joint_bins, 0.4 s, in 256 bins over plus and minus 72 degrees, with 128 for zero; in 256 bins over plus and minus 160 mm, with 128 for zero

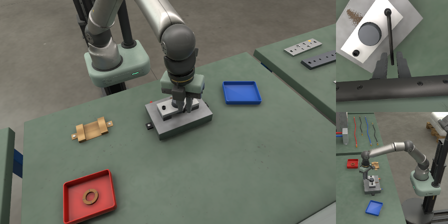R joints -31 36 -29 72 22 73 44, 631 163 969, 5 8 -100, 67 73 9, 17. Torso joints 406. Camera 990 -27 1443, -59 22 -77, 39 92 -4

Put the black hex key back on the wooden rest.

138 108 141 165 159 87 100 39 128
